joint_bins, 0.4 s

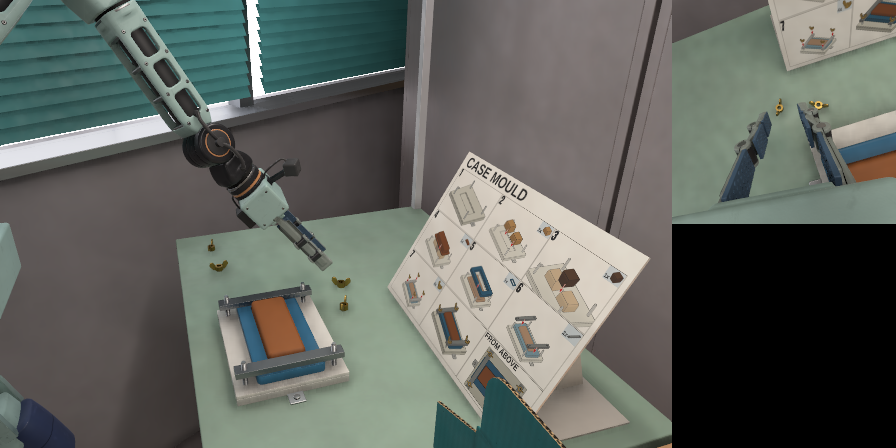R joints -52 45 -32 119 3 -12 -145, 583 160 89, 62 -4 -78, -7 -100 0, 44. Torso joints 393. Base. Camera 341 -709 568, 28 86 -42, 95 -31 -1

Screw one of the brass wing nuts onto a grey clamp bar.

129 149 128 106 134 131 135 82 128 128 128 128
